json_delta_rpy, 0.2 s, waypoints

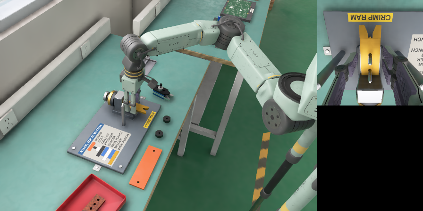R 723 59 71, 1 0 -100, -10 99 0, 46. Base. Camera 344 685 806, 28 -64 -71, -89 -46 6

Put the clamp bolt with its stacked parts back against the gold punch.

{"arm": {"position": {"x": 0.0, "y": 0.0, "z": 5.0}, "rotation": {"roll": -0.1, "pitch": 0.0, "yaw": 0.0}}}
